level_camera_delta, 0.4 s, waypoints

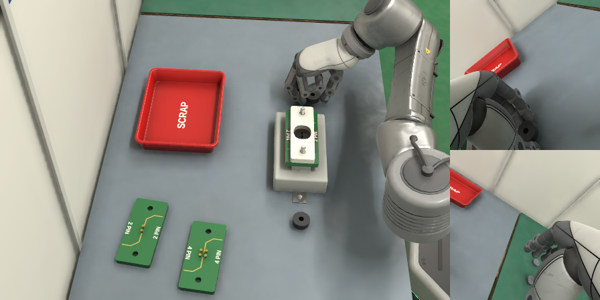R 285 659 1120, 0 100 0, -98 0 21, 104, tips 9 -10 133, 25 112 135, 7 113 135, -11 113 131. L 171 862 894, 0 100 0, 100 0 -7, 25, tips 15 -27 134, 26 -68 135, 6 -69 136, -11 -47 60. Camera 883, 0 75 66, 100 0 0

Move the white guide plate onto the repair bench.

R500500500500500500500t500500500 L500436498500500500521t499509499i500487500m500487500r500503507
